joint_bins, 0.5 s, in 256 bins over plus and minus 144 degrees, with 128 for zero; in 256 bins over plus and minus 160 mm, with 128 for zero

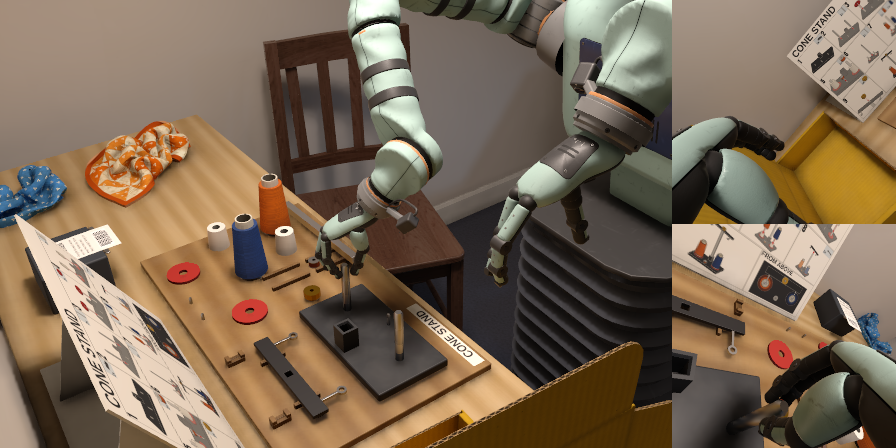R joints 117 35 -123 106 91 -77 156, 513 -111 105, 0 0 -100, 83 -55 0, 13, tips 11 27 104, 20 48 105, 6 56 106. L joints 88 84 -51 113 113 -101 83, 500 270 359, 0 0 -100, -100 0 0, 81, tips 13 10 103, 18 -89 104, 3 -90 105. Torso joints 242. Base. Camera 892 671 747, -36 -76 -54, -88 46 -6

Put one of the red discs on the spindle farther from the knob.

130 129 129 129 131 127 126 105 129 125 128 128 134 128 128 130 128 128 128 128 128 128 128 128 255 128 128 128 128 128 128 128 128 128 128 128 128 128
